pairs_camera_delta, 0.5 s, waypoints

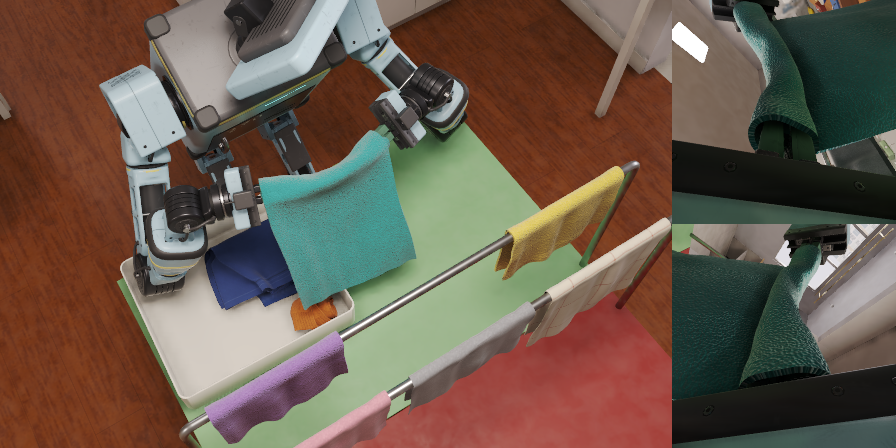R -81 -70 1446, 97 -21 9, -19 -96 -20, 3. L 61 -139 1479, -64 69 -35, 61 73 32, 4. Base. Camera 2372, -4 -49 -87

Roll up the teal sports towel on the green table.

R: position x=-3 y=+0 z=+9 rotation rx=-5.8 ry=+2.0 rz=+0.8 grip=+1 | L: position x=-2 y=-1 z=+9 rotation rx=-3.7 ry=+3.9 rz=-3.6 grip=+1 | base forward=+0 left=+0 turn_left=+0.0
